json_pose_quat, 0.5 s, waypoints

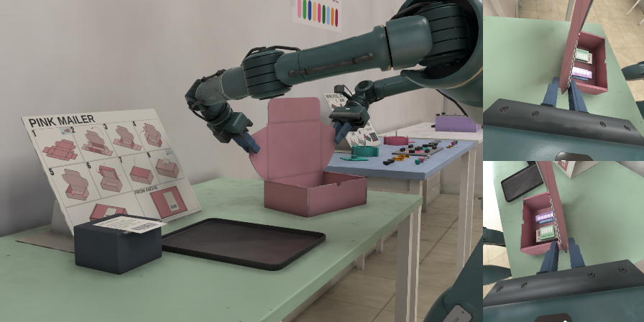R 568 -194 165, 4 76 -65, 100 -7 -2, 20. L 594 132 165, -7 -75 -66, -100 8 2, 20. Base. Camera -392 1144 326, 70 -70 -14, -70 -71 -1
{"right": {"position": [0.568, -0.194, 0.165], "rotation": [0.292, -0.668, -0.616, -0.297], "gripper": 0.020}, "left": {"position": [0.594, 0.132, 0.165], "rotation": [0.307, 0.621, -0.667, 0.274], "gripper": 0.020}, "base": [0.000, 0.000, 0.000]}

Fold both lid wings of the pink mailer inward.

{"right": {"position": [0.569, -0.185, 0.157], "rotation": [0.296, -0.669, -0.614, -0.298], "gripper": 0.000}, "left": {"position": [0.593, 0.123, 0.157], "rotation": [0.308, 0.621, -0.667, 0.274], "gripper": 0.000}}
